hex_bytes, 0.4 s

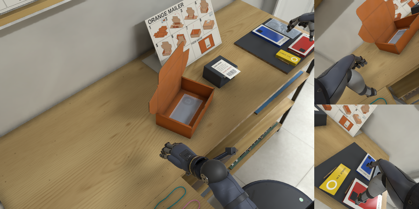R 712 884 1210, -3 100 1, -75 -3 66, 96, tips 15 -13 123, 24 105 125, 6 107 125, -10 40 66, -22 39 59. L 72 890 497, -15 97 20, 60 25 -76, 84, tips 15 3 124, 21 -96 125, 4 -96 125, -13 -97 122, -28 -96 107. Base. Camera 1855, 0 76 65, 100 0 0

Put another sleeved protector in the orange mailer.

4886F27E98227E585C0008008008008008008008008008008008008008008008008008008008008008001ED800800800800800800800800800800800800800800800800800800
